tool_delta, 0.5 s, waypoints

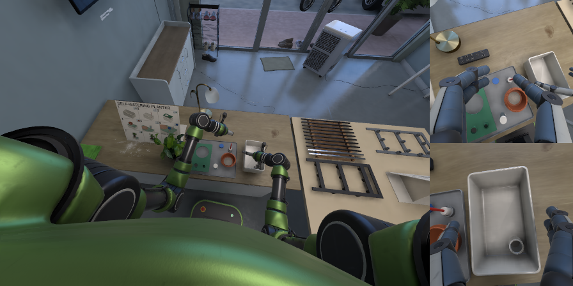R 267 858 372, 6 86 51, 98 3 -17, 126, tips 0 -82 141, 12 81 143, -12 81 143. L 58 702 461, 30 82 49, 85 0 -52, 40, tips 0 29 145, 12 -28 146, -12 -28 146. Base. Head 11 62. Camera 955, 0 88 47, 100 0 0

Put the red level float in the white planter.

R528507480499501500500t500503502i500497502m500498502 L490506519494512504501t500500500i500500500m500500500 B500500500
